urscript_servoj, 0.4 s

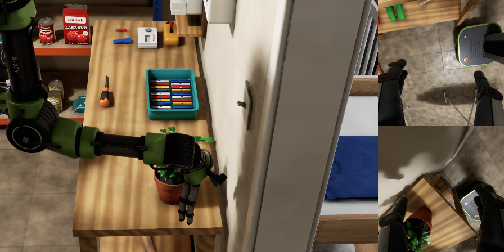R joints 99 -5 95 40 -67 107, 89 -631 174, 1 -12 -99, -80 59 -8, 126, tips 0 -75 146, 12 73 147, -12 73 147. L joints -37 18 64 18 -115 25, 409 -73 153, 4 -6 -100, -97 23 -5, 126, tips 0 75 145, 12 -74 147, -12 -74 147. Torso joints 845. Camera -1097 -466 1335, 79 -8 -61, -7 -100 5
servoj([1.7240, -0.0947, 1.6584, 0.7007, -1.1650, 1.8759]) # right
rq_move(0) # right
set_thumb([0.000, -0.075, 0.146]) # right
set_index([0.012, 0.073, 0.147]) # right
set_middle([-0.012, 0.073, 0.147]) # right
servoj([-0.6506, 0.3186, 1.1184, 0.3131, -2.0103, 0.4441]) # left
rq_move(0) # left
set_thumb([0.000, 0.075, 0.145]) # left
set_index([0.012, -0.074, 0.147]) # left
set_middle([-0.012, -0.074, 0.147]) # left
set_torso([0.845])

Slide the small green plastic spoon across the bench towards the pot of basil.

servoj([1.6988, -0.2119, 1.9036, 0.6823, -1.2728, 1.7657]) # right
rq_move(52) # right
set_thumb([0.000, -0.058, 0.145]) # right
set_index([0.012, 0.056, 0.146]) # right
set_middle([-0.012, 0.056, 0.146]) # right
servoj([-0.6494, 0.3184, 1.1191, 0.3130, -2.0121, 0.4430]) # left
